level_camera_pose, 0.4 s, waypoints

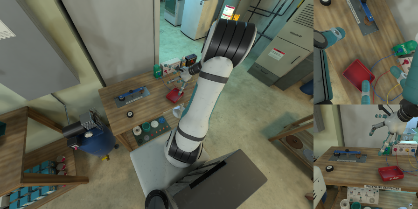R 125 613 633, -65 72 25, 61 29 74, 109, tips 0 -67 147, 112 -36 129, 35 48 147, -35 48 147, -112 -36 129. Camera 1746, 0 83 55, 100 0 0
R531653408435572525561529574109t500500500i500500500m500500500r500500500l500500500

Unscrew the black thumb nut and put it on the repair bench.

R507659412442582503559539571078t500514500m489485500r511485500
